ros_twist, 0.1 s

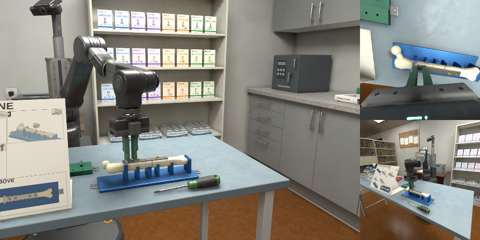R 708 205 934, 0 0 -100, -23 97 0, 12. Base. Camera 1522 51 1227, -91 35 -21, 36 93 1

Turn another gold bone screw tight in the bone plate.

twist: {linear: {x: -0.003, y: 0.005, z: -0.001}, angular: {x: 0.00, y: 0.01, z: 1.94}}
gripper: {position: 0.013}
cmd_vel: {linear: {x: 0.000, y: 0.000}, angular: {z: 0.00}}
